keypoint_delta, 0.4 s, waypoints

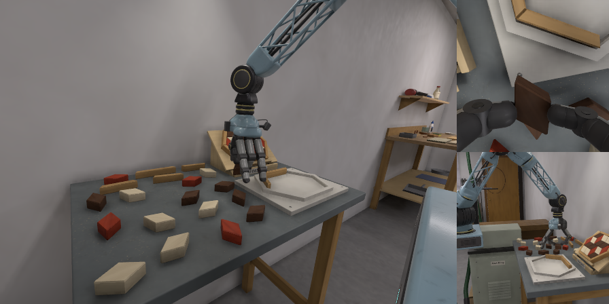R 55 216 677, 0 100 1, 36 1 -93, 30, tips 0 -28 158, 30 99 175, 0 25 161, -30 108 170. Base. Camera 295, 2 24 97, 100 -7 0

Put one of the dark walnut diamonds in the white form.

R598504532499501484502500519t500504498i500499500m500494498r500500500 B500500500
